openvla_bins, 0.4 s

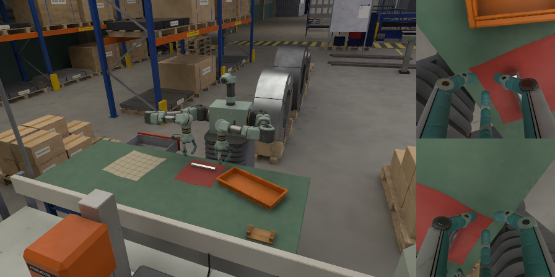R -135 94 1892, 3 90 44, 44 -40 80, 38, tips 0 -27 146, 23 13 147, -23 13 147. L 87 140 1811, 2 90 43, -33 41 -85, 35, tips 0 26 146, 22 -13 146, -22 -13 146. Base. Camera 1814, -3 -90 -43

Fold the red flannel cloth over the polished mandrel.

147 135 130 128 128 128 67 128 128 128 128 128 128 128 128 128 133 128 128 128 127 128 68 128 128 128 128 128 128 128 128 128 128 128 128
